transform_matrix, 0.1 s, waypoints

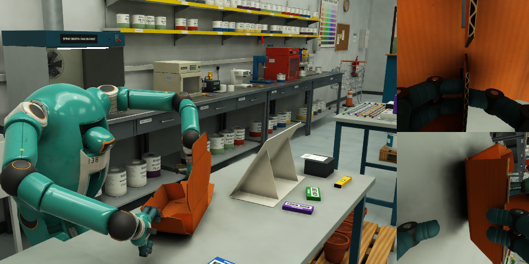R 496 -259 870, -7 86 -50, -4 50 86, 49, tips 0 -34 131, 12 33 132, -12 33 132. L 502 125 834, 12 1 -99, -9 100 0, 0, tips 0 10 128, 12 -6 129, -12 -6 129. Base. Camera 990 -1254 1438, -33 92 -23, 94 34 1
right matrix: -0.997 -0.037 -0.067 0.496 -0.077 0.501 0.862 -0.259 0.002 0.864 -0.503 0.870; gripper: 0.049; thumb: 0.000 -0.034 0.131; index: 0.012 0.033 0.132; middle: -0.012 0.033 0.132
left matrix: -0.988 -0.093 0.122 0.502 -0.092 0.996 0.015 0.125 -0.123 0.004 -0.992 0.834; gripper: 0.000; thumb: 0.000 0.010 0.128; index: 0.012 -0.006 0.129; middle: -0.012 -0.006 0.129
base: 0.000 0.000 0.000

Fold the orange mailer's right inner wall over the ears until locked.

right matrix: -0.997 -0.036 -0.067 0.497 -0.076 0.504 0.861 -0.259 0.003 0.863 -0.505 0.869; thumb: 0.000 -0.033 0.131
left matrix: -0.991 -0.086 0.104 0.500 -0.085 0.996 0.020 0.126 -0.105 0.011 -0.994 0.824; thumb: 0.000 -0.002 0.121; index: 0.012 0.004 0.125; middle: -0.012 0.003 0.125
base: 0.000 -0.001 0.000
